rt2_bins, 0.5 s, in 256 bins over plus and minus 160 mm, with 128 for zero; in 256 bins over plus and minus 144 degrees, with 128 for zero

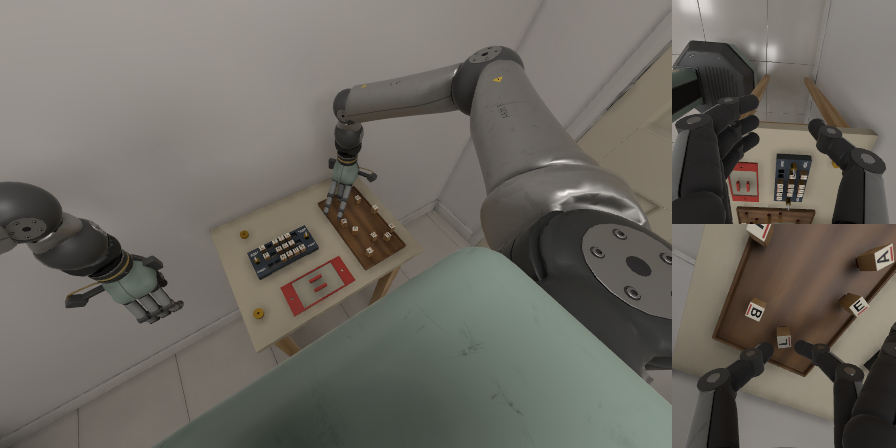R 569 -350 864, -3 4 -100, -57 82 5, 21, tips 0 -20 145, 23 102 130, 0 19 147, -23 103 129. L 472 200 948, 0 0 -100, 100 0 0, 52, tips 0 35 145, 23 -34 147, 0 -34 147, -23 -34 147. Base. Head -31 56. Camera 117 -37 1500, 48 -29 -83, -52 -85 0

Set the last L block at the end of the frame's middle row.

0 128 129 118 128 128 128 213 128 128 128 128 128 128 128 128 128 128 128 128 128 128 128 128 128 128 151 128 128 128 128 128 128 128 128 128 128 128 128 128 128 128 128 128
